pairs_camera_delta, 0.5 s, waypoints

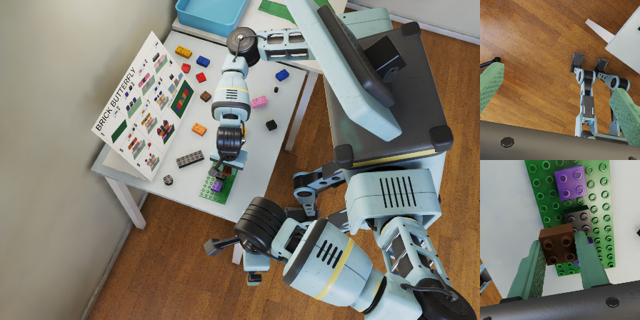R -40 31 1325, -4 44 90, -95 -30 10, 30. L 25 201 849, -5 45 89, -3 -90 44, 110. Base. Camera 2023, 5 -45 -89

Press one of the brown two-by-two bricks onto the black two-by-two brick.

R: position x=-23 y=+1 z=+22 rotation rx=+0.0 ry=+0.0 rz=+0.2 grip=-13 | L: position x=+0 y=+0 z=+0
